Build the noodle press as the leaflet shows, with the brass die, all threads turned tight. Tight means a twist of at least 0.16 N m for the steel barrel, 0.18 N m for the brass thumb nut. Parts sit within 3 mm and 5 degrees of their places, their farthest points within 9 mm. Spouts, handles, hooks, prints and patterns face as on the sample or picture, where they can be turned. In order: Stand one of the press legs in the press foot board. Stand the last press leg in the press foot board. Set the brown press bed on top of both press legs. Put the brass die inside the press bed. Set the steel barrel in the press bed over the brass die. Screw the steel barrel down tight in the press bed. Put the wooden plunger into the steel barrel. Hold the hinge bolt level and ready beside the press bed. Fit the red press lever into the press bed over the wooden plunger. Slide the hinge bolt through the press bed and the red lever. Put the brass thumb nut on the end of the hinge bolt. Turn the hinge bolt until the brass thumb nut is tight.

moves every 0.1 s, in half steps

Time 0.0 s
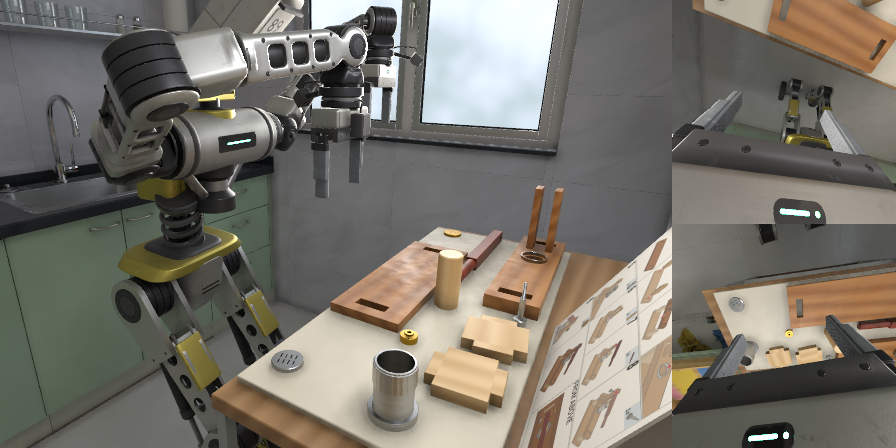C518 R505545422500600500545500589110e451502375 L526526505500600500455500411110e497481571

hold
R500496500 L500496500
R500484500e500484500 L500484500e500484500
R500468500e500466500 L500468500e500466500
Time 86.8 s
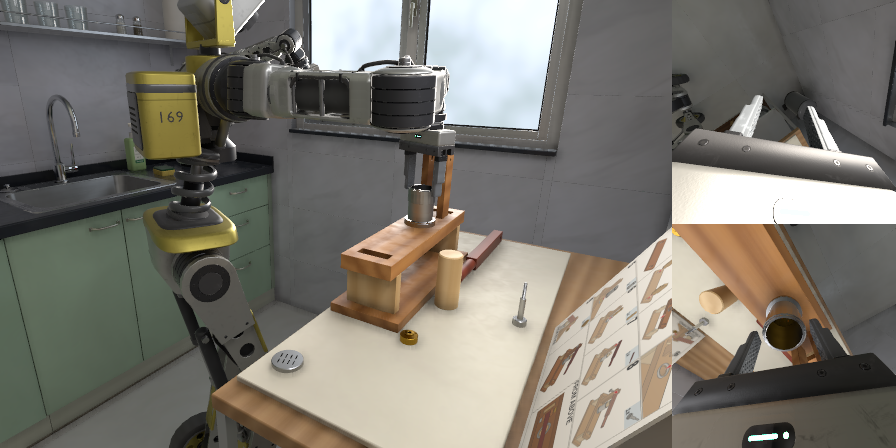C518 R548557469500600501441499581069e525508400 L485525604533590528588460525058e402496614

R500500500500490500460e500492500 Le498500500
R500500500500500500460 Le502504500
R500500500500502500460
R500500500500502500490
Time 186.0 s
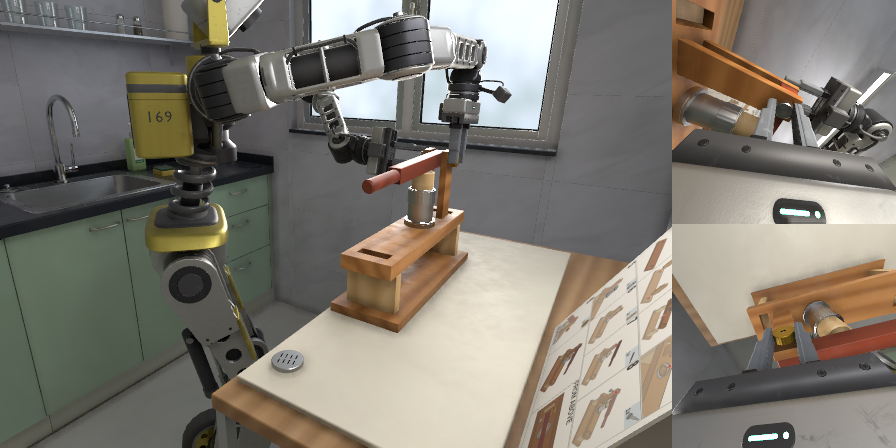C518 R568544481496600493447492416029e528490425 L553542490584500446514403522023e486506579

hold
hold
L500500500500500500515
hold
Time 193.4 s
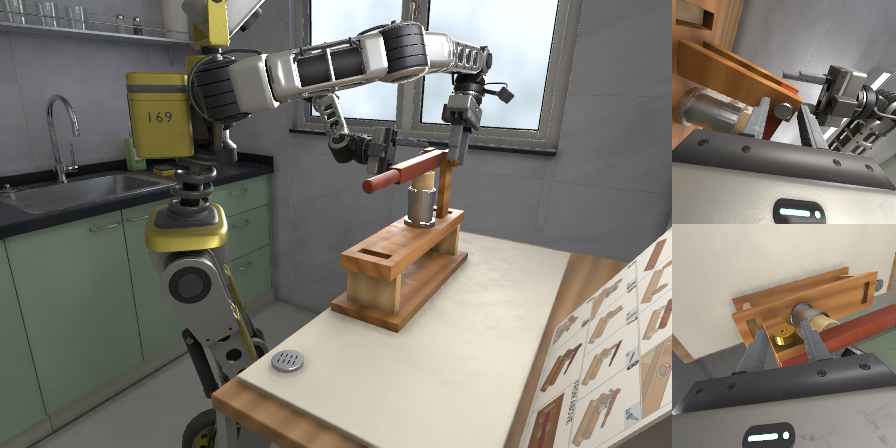C518 R567544480484595473450469419046e529491440 L553542490584500446514403521040e486506579

L500500498500500500500
hold
hold
hold
R502490502 L492500505
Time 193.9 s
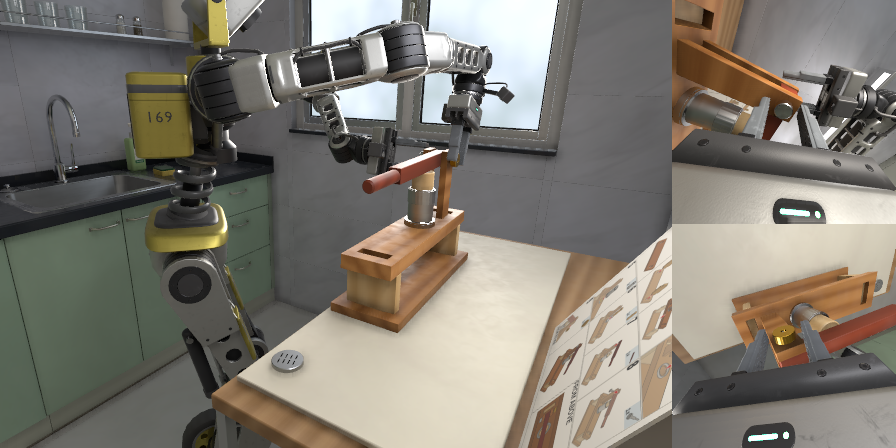C518 R567544480484595473450469419046e529491440 L553542490584500446514403522040e486506579

R504476506 L481500513
R502452506502500496500e490468501 L468494528
R500438498507498488500e487448481 L459484543
R492440479512496479500 L460474553
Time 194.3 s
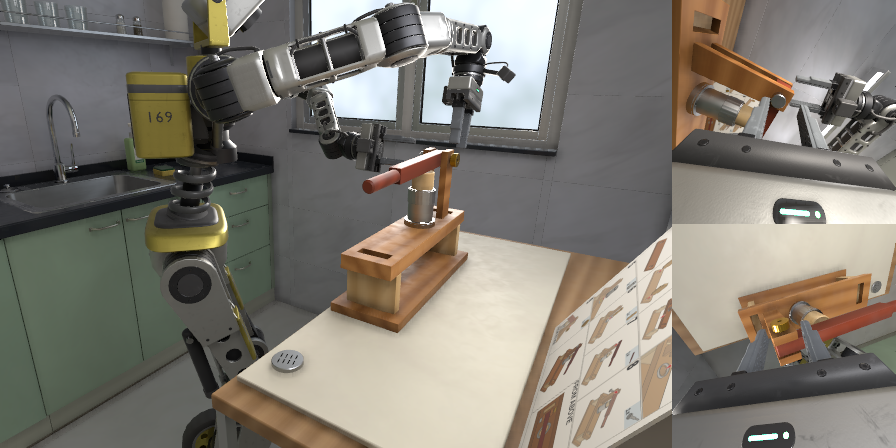C518 R568533481490597476449475418046e527485440 L545539497584500446513403522040e482504585

R481450460516496471500 L465468558
R474462446521494465500 L471464558
R469478437523492464500 L473460558
R463490433521492463500 L473460558
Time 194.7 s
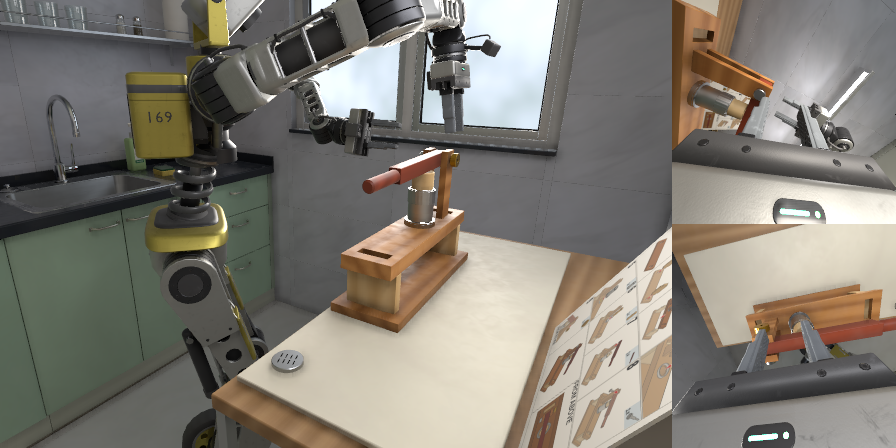C518 R562526468517598492450502414046e521478413 L539531510584500446514403521040e471498597

R460496427523492462500 L478466550e447472536
R456498422525492458500 L485476537
R464498441519494467500 L492486519
R484500475509496485500 L497496508
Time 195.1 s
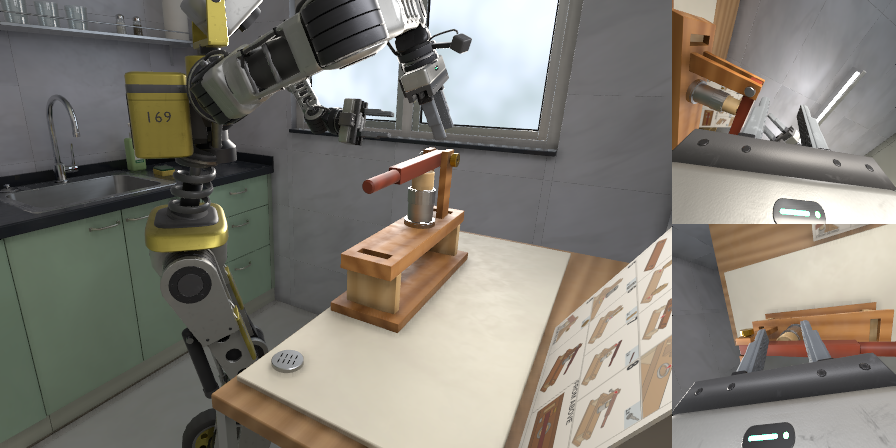C518 R554525455543590508458528414046e505487385 L536527517584500446513403521040e461493604

hold
hold
hold
hold
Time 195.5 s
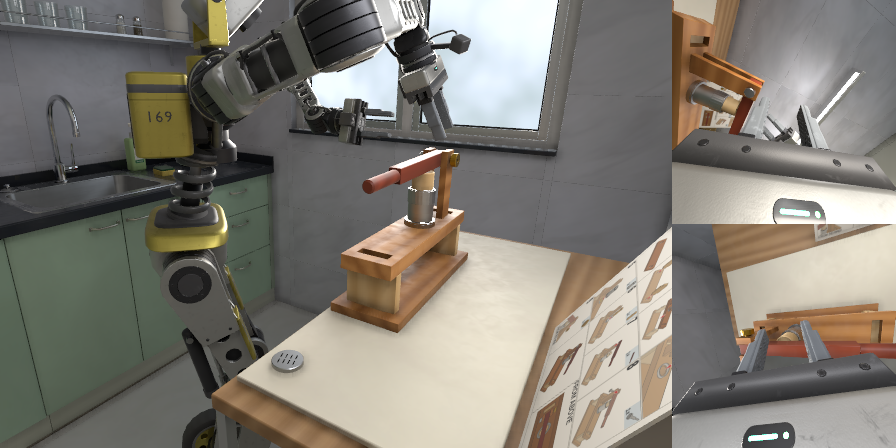C518 R554525455543590508458528413046e504488384 L536527517584500446513403521040e461493604

hold
R500500500
hold
hold
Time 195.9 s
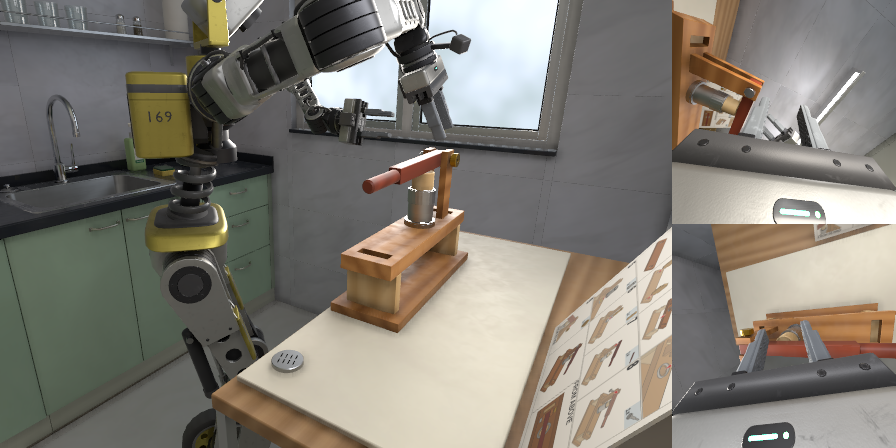C518 R554525455543590508458528413046e505488384 L536527517584500446513403521040e461493604

hold
hold
hold
hold
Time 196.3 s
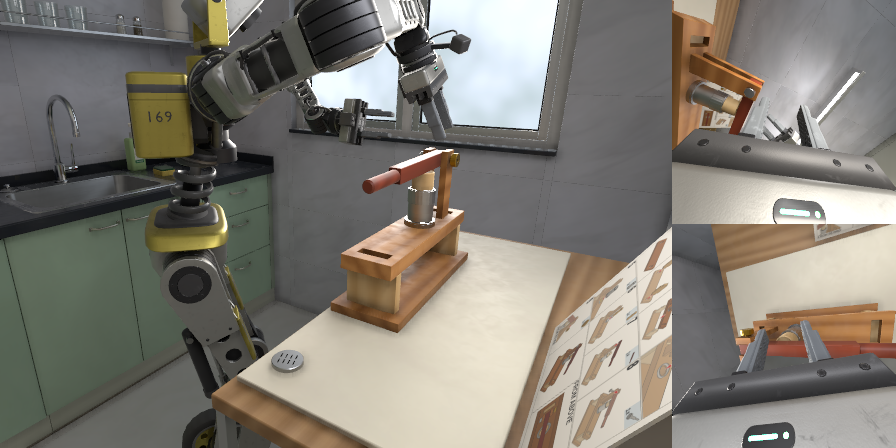C518 R554525455543590508458528413046e505488384 L536527517584500446514403521040e461493604

done
